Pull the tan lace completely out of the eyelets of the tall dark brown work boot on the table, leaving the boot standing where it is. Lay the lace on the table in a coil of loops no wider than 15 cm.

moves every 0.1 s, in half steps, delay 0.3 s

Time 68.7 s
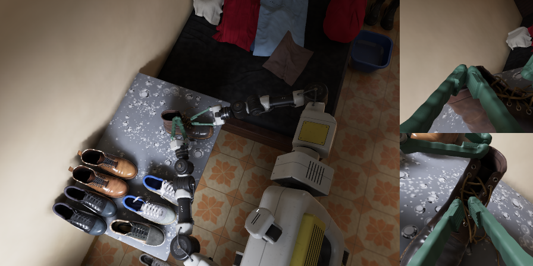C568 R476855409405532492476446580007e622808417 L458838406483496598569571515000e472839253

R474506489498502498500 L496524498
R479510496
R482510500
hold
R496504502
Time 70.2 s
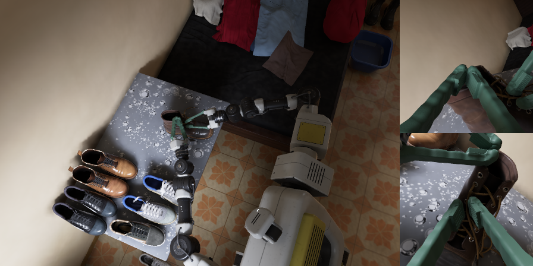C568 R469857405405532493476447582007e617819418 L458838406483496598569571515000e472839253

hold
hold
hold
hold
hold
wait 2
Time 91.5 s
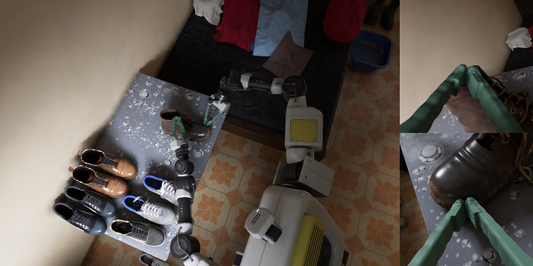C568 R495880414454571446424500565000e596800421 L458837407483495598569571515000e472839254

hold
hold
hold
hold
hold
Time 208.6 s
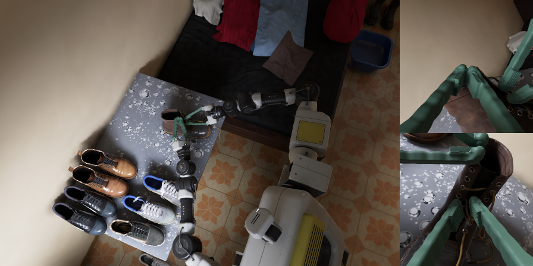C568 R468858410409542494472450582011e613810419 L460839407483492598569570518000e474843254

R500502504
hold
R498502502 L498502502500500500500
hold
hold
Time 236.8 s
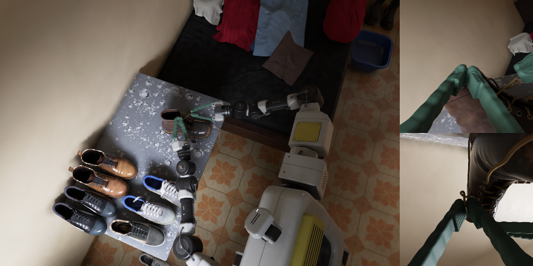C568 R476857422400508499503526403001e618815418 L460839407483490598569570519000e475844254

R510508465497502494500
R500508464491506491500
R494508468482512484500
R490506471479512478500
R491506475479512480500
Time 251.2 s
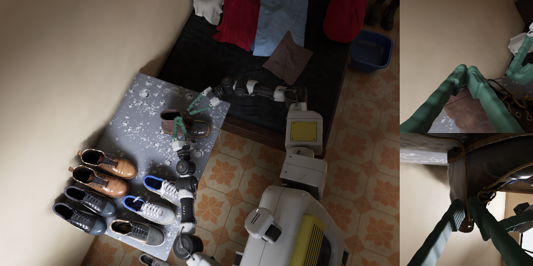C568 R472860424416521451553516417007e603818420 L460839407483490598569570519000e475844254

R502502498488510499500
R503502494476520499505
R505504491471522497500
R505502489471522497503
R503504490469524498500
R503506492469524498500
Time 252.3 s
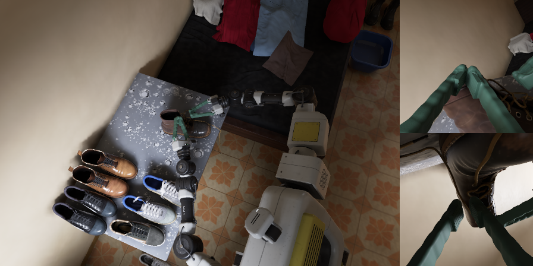C568 R473861421405510471527482405010e613818419 L460839407483490598569570519000e475844254

hold
hold
hold
R494502499508488497500
R492500499515476494500
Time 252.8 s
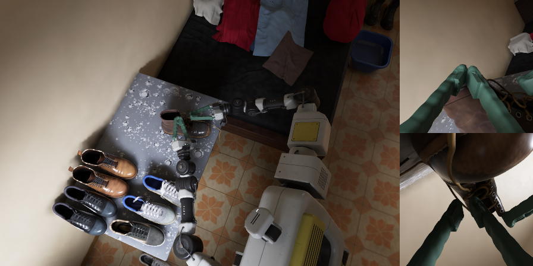C568 R473862419402507484513464407010e615819418 L460839407483490598569570519000e475844254

R492498499519470492500
R494498499517472494500e479490507
R494500499511480495500
R490500497508488497500
R488502497504494498500
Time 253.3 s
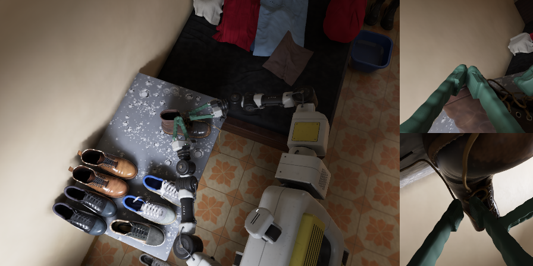C568 R472862419405513471525473407010e613819419 L460839407483490598569570519000e475844254

R488506497
R488506497
R490504497
R494502499
R496502500
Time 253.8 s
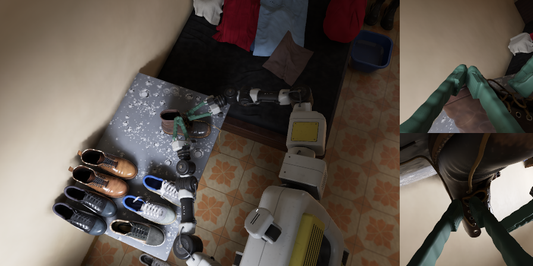C568 R470862418409517462534478409010e608818420 L460839407483490598569570519000e475844254

hold
hold
R498504504
R497506504
hold
hold
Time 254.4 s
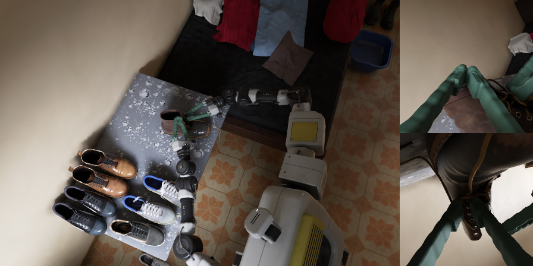C568 R469862417409517462534478409010e607818420 L460839407483490598569570519000e475844254

hold
R498502504499502512500
R500500504497502527500
R502502502496504533500
R502500500496504531500
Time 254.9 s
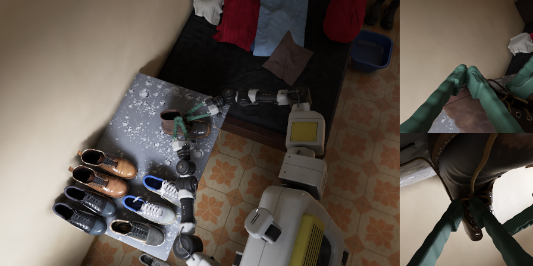C568 R468862417409516462534478409010e607819420 L460839407483490598569570519000e475844254

R502500500496502519500
R500500500499500508500
hold
hold
R498504502500500500490
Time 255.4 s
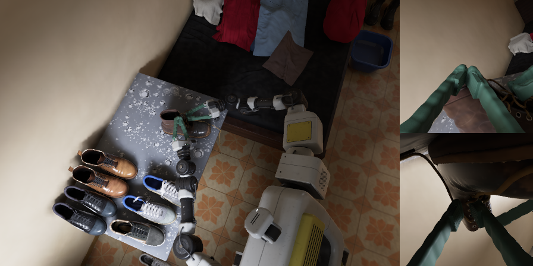C568 R469862418407495464536483408010e603826419 L460839407483490598569570519000e475844254

hold
hold
hold
hold
hold
hold
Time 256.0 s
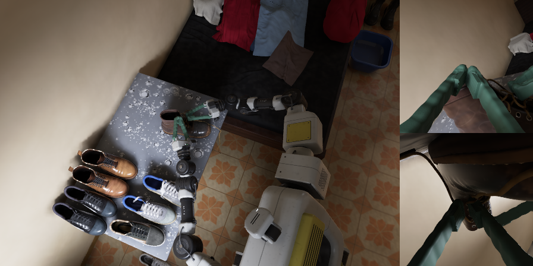C568 R469862418407494464536484408002e603827419 L460839407483490598569570519000e475844254

hold
R504502502
R508502503
R511502507
R511500507500500498500
R514496512505502491500
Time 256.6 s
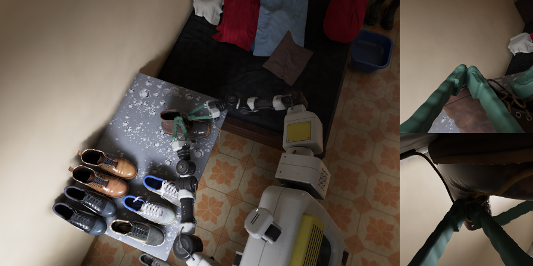C568 R470862418407494464536484408001e603827419 L460839407483490598569570519000e475844254

R516490518512504484500
R519486524518506480500
R521488522519506476500
R523490523519506476500
R525494523519506476500
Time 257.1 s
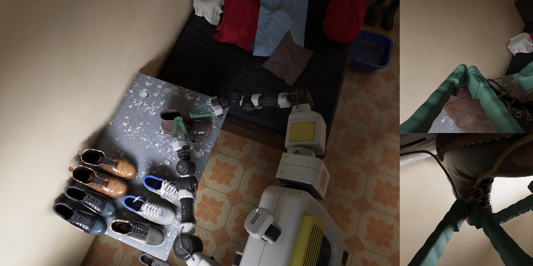C568 R473861421406503466533487407001e609822419 L460839407483490598569570519000e475844254

R525500523519506474500
R527506521519506474500
R529510521519506476500
R526510519519506476500
R516508514512504484500
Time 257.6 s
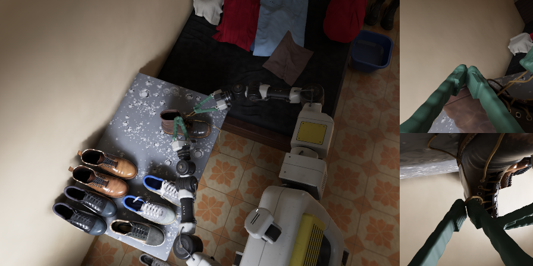C568 R480859426408529475525497403001e620812417 L460839407483490598569570519000e475844254

R507506507
hold
R505504505500500498500
hold
hold
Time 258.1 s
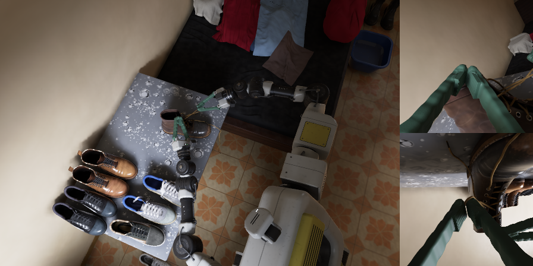C568 R484860429412543482522505403001e624810416 L460839407483490598569570519000e475844254

hold
hold
R500504486
R498504468
R497502456
R495504456500504498500
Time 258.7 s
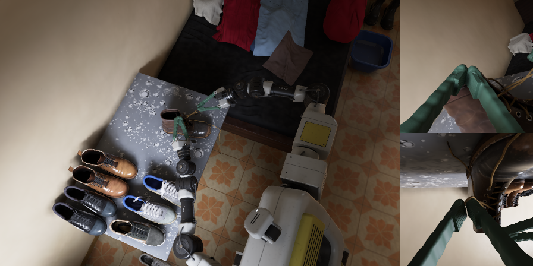C568 R484860429412544482522505403001e624810416 L460839407483490598569570519000e475844254

R493508459499514494500
R493510461499526490500
R495512462499530488500
R495514462499530488500
R496516468499524492500
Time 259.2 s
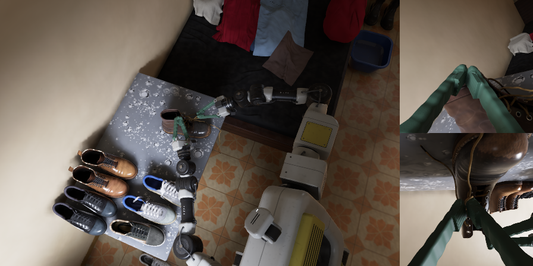C568 R484861417412546489515504401001e626809415 L460839407483490598569570519000e475844254

R495516474499516494500
R496518480500508496500
R494518485500504498511
R497514490
hold
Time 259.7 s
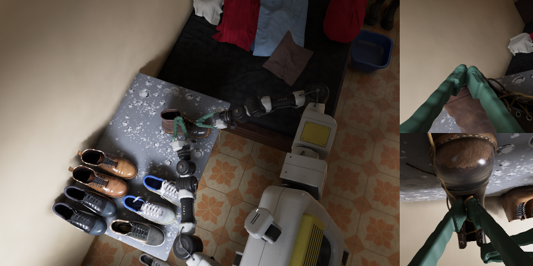C568 R483864408416553507494503400001e623810416 L460839407483490598569570519000e475844254

hold
hold
hold
hold
hold
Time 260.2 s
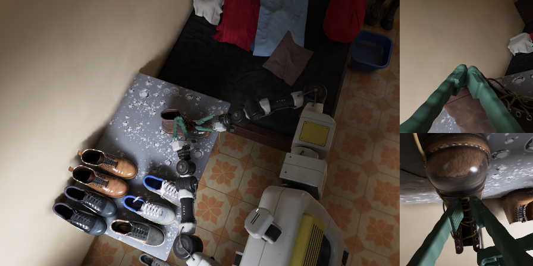C568 R483866407416554508492503400012e621811417 L460839407483490598569570519000e475844254

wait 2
R500500502
R508492501
R514482500
R509470505
R497462512
R490460515
R488462514
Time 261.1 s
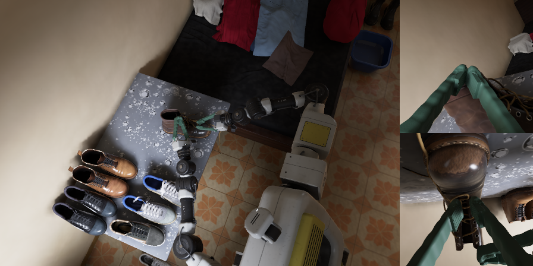C568 R484864407416554508493503400012e623810416 L460839407483490598569570519000e475844254

R491476509
hold
hold
hold
R497514506495510495500
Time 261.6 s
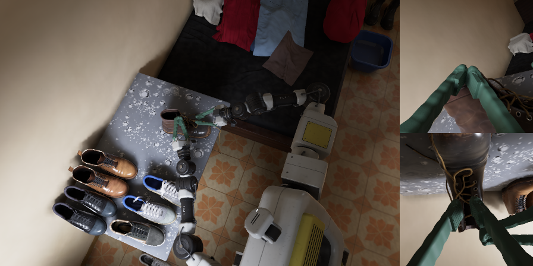C568 R483854409416554508493503400012e622809417 L460839407483490598569570519000e475844254

R495524511491520489500
R493528511490522487500
R493530511490524487500
R493530511490524487500
R493530511490524487503e445502511
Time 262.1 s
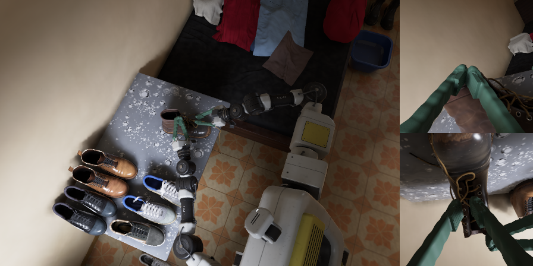C568 R482857410420558513484499401012e619810418 L460839407483490598569570519000e475844254

R495528511490524487503
R495524511491524489503
R497518506495516493495
hold
R500502502500500498500
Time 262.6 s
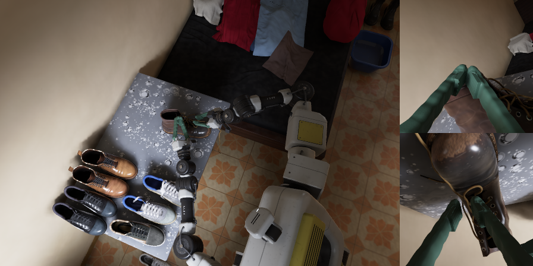C568 R481864413431568524462494408015e606811420 L460839407483490598569570519000e475844254

hold
hold
hold
R494506503
R491510505
R491514505
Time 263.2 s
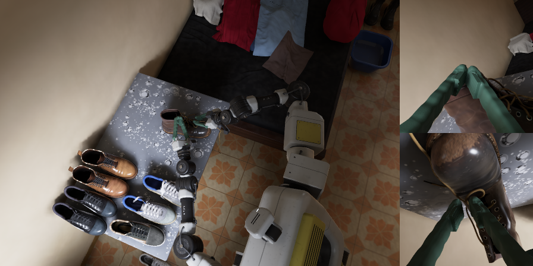C568 R481866414434570526458493410010e601812421 L460839407483490598569570519000e475844254

R490512503
R490512503
R490512503
R495510505
R495510505
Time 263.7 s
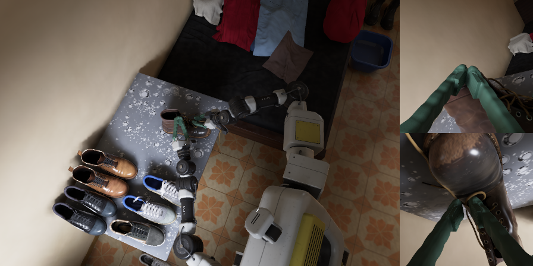C568 R479868414434570526458493410010e599812421 L460839407483490598569570519000e475844254

hold
hold
hold
hold
hold
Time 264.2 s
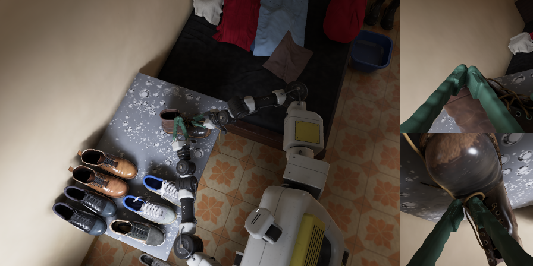C568 R478868414433570525458493409010e599813421 L460839407483490598569570519000e475844254

hold
R497508504497490494500
R495506505492478487500
R495504505490472485500
R495502505492472487500
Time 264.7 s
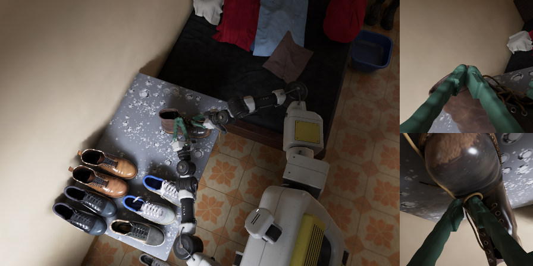C568 R478868414433570525458493409010e599813421 L460841407483492598569570518000e475844254

R496504502492474487500
R496506498492474487500
R496508497490472487500
R496510497490474487500
R496510498495484493500
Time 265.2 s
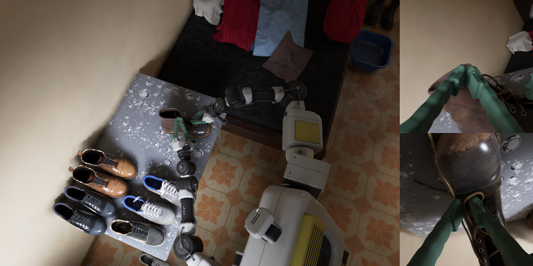C568 R477868415439579505479489403010e596812421 L460840407483491598569570518000e475844254

hold
R498510498
hold
hold
hold
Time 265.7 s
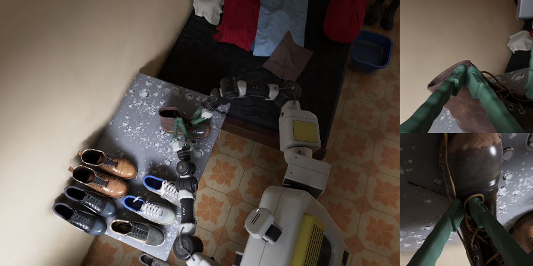C568 R477868414446583490495485401009e591811421 L460841406483492598569570518000e475844254

R498510500
L502500504
R500504500 L506494503
R502496500500500498500 L508486501
R504490500 L504474498e486480498
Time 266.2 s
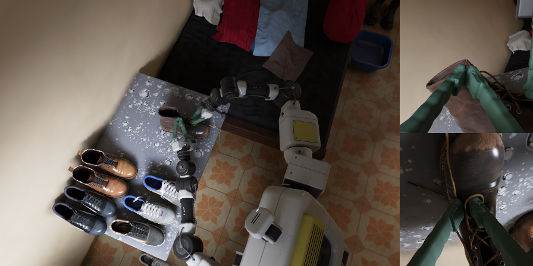C568 R477868414446583490495485401010e591811421 L460841407483492598569570518000e475844254

R504484502 L500464496e479468496
R504484502e506488501 L496460497e479468496
R504486502 L494464499e484470498
R502490502 L484474504e494484503
R500496500 L477484509e507498507
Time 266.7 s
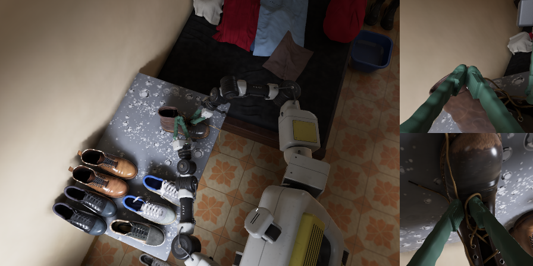C568 R477866414446584490495485401010e590810421 L461836407483492598569570518000e472840254

L483498506
L494500503
hold
hold
hold
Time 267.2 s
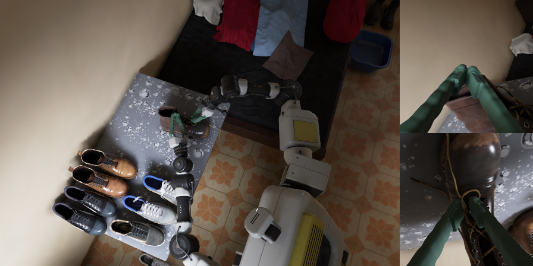C568 R478864415446584490495485401010e591809421 L457830408483492598569570518000e471837254

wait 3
R498502502492494497500
R497504504483488494500
R497506504479486492500
R497504504479486492500
R497504504479486492500e453482498
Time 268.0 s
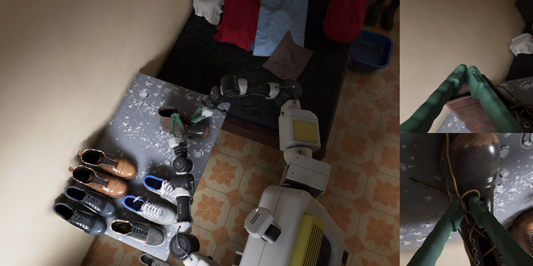C568 R478864415447584487496483402010e590809421 L457830408483492598569570518000e472837255

R494504503481486492500
R496502502
R500502502498498498500
R502500502
hold
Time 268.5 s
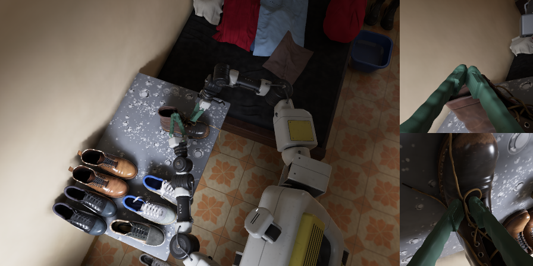C568 R476865416456582464508464407010e579806420 L457830408483492598569570518000e472837255

Re502490502
R498504500 L500500500
R496506500
R496510498
R496510498e502494500
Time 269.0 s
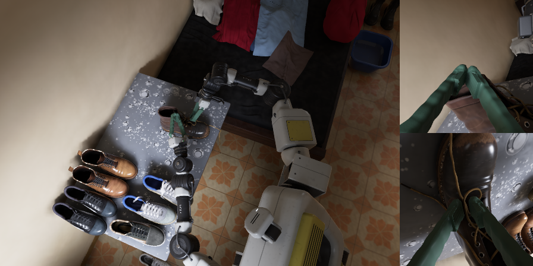C568 R476865416457582463508463408010e578805420 L457830408483492598569570518000e472837254

R496508497
R496506497
hold
R500504500
hold
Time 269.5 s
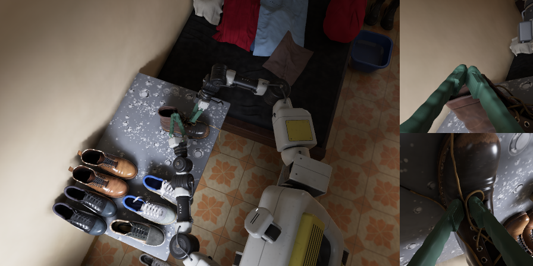C568 R475867416457582463508463408010e578805420 L457830408483492598569570518000e471837254

hold
R500500500500500500490
hold
hold
hold
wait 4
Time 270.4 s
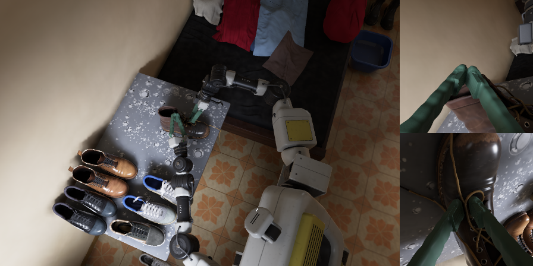C568 R475868415457582463508463408009e578805420 L457830408483492598569570518000e471837254

hold
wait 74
R502496502
R502492504
R502488504
R502490504
